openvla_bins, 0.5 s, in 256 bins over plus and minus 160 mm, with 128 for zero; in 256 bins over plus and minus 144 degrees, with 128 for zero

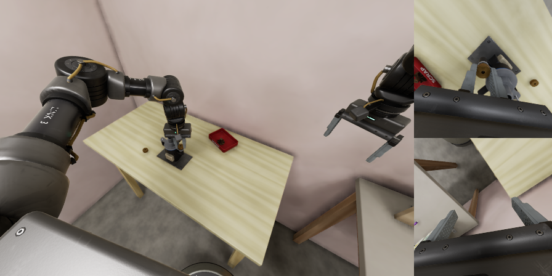R 422 18 467, 0 71 71, -54 -60 60, 110. L -125 35 741, 0 71 70, -100 -1 1, 25. Base. Camera 674, 0 -71 -71

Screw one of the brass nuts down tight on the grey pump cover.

128 128 128 128 128 128 255 128 129 129 128 160 160 35 128 128 128
